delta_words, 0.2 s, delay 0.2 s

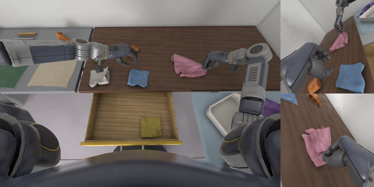R 391 544 448, -7 99 7, -65 -10 75, 0, tips 17 42 125, 22 49 125, 8 52 127, -13 47 121, -28 49 109. L -47 460 414, 41 90 17, -84 44 -33, 24, tips 15 -27 124, 21 -66 125, 4 -67 125, -12 -67 121, -27 -68 109. Base. Head 0 63. Camera 1413, 0 89 45, 100 0 0

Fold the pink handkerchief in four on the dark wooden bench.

R right 9 down 6 near 2 tipaway 0t504540476i497478489m497486492r500500501l500501500 L right 6 tipleft 1 close 1t500501500m500500500r500500500l500500500 B500500500 E500500
